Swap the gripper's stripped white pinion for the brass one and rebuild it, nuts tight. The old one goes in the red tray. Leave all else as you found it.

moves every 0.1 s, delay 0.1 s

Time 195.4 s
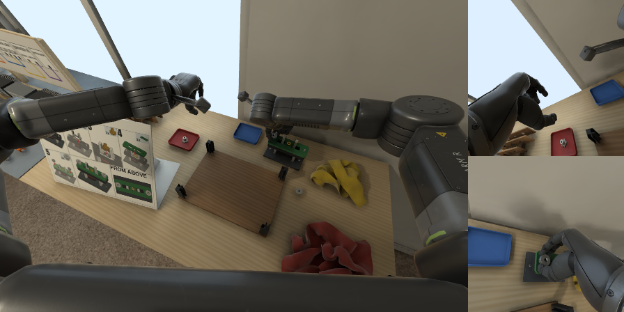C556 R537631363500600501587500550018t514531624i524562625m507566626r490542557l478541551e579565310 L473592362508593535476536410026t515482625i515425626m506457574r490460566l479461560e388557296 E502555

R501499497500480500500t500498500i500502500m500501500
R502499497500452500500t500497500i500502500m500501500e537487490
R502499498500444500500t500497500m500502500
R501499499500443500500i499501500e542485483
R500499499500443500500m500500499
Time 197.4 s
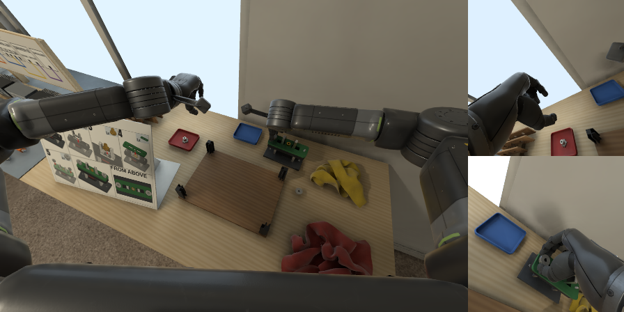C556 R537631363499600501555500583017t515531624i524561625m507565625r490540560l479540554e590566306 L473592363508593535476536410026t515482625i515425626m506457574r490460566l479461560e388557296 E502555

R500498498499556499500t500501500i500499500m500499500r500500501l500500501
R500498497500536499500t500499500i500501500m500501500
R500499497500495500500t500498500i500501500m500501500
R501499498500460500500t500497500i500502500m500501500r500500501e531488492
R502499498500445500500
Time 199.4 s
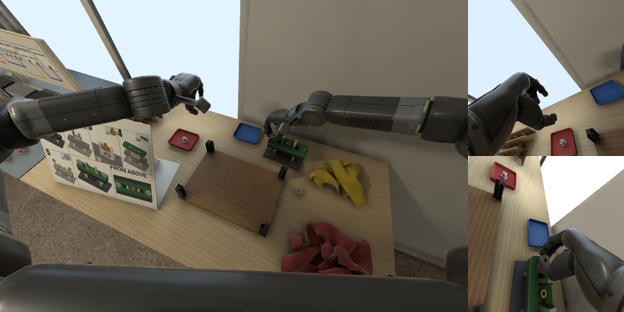C556 R537631363500600500440500580017t516531625i524561625m506564625r490540563l479539556e608553297 L472592363508593535476536410026t515482625i515425626m506457574r490460566l479461560e388557297 E502555

R500499500500536500500r500500497l500500498
R501499500500544500500r500500497l500500498
R501499500500551500500
R501498500501555500500t500513496m499493497r500501497l500501498e470515518
R501498500501556500500
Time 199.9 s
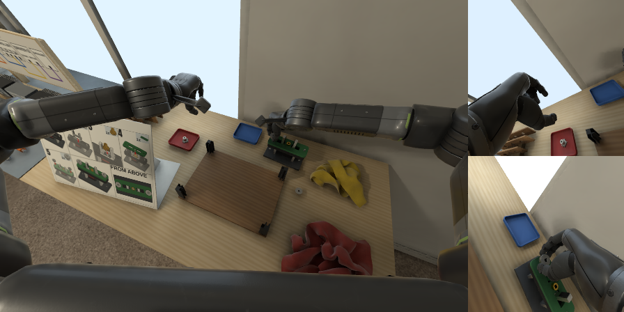C556 R537631363499600499507501600017t515531625i524561625m507565625r490540559l479540553e601561302 L473592363508593535476536410026t515482625i515425626m506457574r490460566l479461560e388557297 E502555

R501498499500557499500e456512522
R501499499500557499500t500511497i499496499m500494498l500501499
R501498498500556499500t500505499i500498500m500497500e454513516
R501498498500553500500t500499500i500501500m500501500l500500501
R501498497499520500500r500500501l500499501
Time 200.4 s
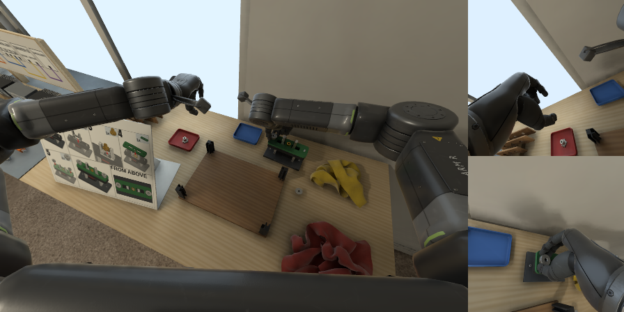C556 R537631363500600501587500549018t515531625i524562626m506565626r490541557l478541551e580568310 L473593362508593535476536410026t515482625i515425626m506457574r490460566l479461560e388557296 E502555

R501499497499479499500t500498500i500502499m500501499e515494497
R502499498500452500500t500497500i500502500m500501500
R502499498500444500500t500496500i500503500m500503500e545484485
R501499498500443500500t500496500
R500499499500442500500m500500499r500500501l501500501e543485479
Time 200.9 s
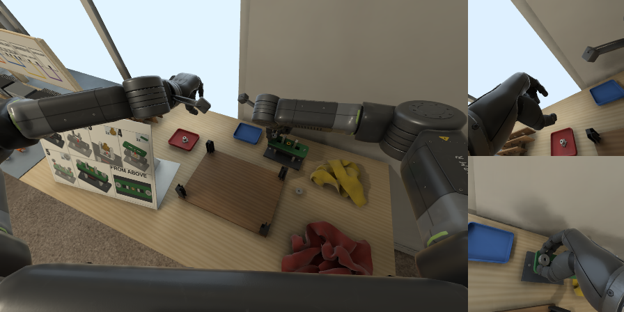C556 R537631363500600500555500584025t515527625i524566626m506569626r491541558l478540552e594563305 L473592362508593535476536410026t515482625i515425626m506457574r490460566l479461560e388557297 E502555

R500499499500443501500t500499500m500498500r500499504l501499504
R501499498500444501500t500504500i499498500r500499508l501499507e533485480
R501499498501449501500t500507499i499494500m500495500l500499506e523481486
R500498498501456501500m500495500e510470495
R499498498500462501500t500506500i500494500m500495500e498461503
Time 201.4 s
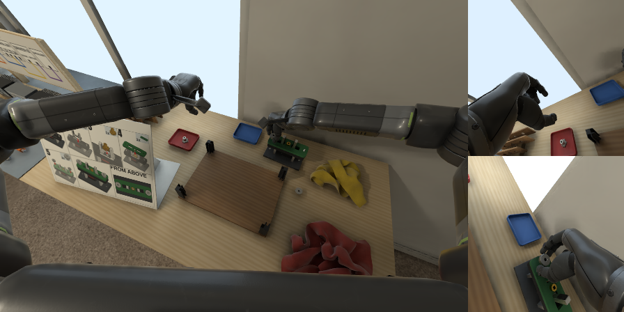C556 R537631363501600499466501594020t515529625i523564626m506566626r491540565l479539559e607553298 L472592363508593535476536410026t515482625i515425626m506457574r490460566l479461560e388557297 E502555

R500497500500483501500t500502499i500498499m500499499
R501498500501511501500t500506498i500497498m500497498r499500499l500500499e501507499
R501498499501529500500t500512496i499496498m500496497r500500497l501500497
R501498500501539500500m500495498
R500498500501547500500i499495499m500494498r500500497
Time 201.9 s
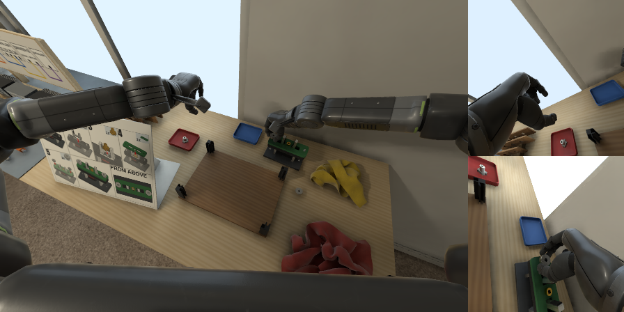C556 R537631362500600500468501595017t515531624i524562625m506565625r490540564l479539558e605553299 L472592363508593535476536410026t515482625i515425626m506457574r490460566l479461560e388557296 E502555

R500498500501553500500r500500497l501500497e473514517
R500498500500556500500
R501498500500556500500r500500497e460511521
R501498499500556499500r500500497l500500498
R501498499500556499500t500505499i499498499m500497499r500500499l500500499
